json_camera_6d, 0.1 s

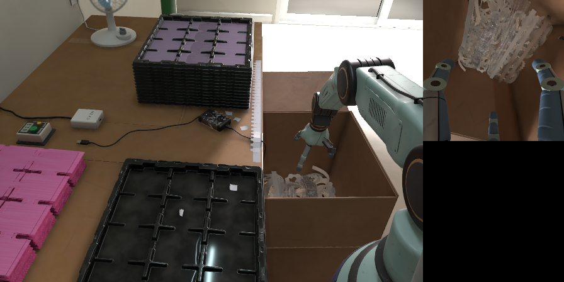R 364 47 1294, 1 65 76, -100 -6 6, 142, tips 0 -82 146, 71 41 147, -71 41 147. Camera 1428, 0 -77 -64
{"arm": {"position": [0.364, 0.047, 1.294], "rotation": [-0.083, 0.755, -0.651, -0.997, -0.058, 0.059], "gripper": 0.142, "thumb": [0.000, -0.082, 0.146], "index": [0.071, 0.041, 0.147], "middle": [-0.071, 0.041, 0.147]}}

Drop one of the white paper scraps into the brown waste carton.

{"arm": {"position": [0.362, 0.043, 1.289], "rotation": [-0.083, 0.755, -0.651, -0.997, -0.058, 0.059], "gripper": 0.142, "thumb": [0.000, -0.081, 0.146], "index": [0.070, 0.040, 0.146], "middle": [-0.070, 0.040, 0.147]}}
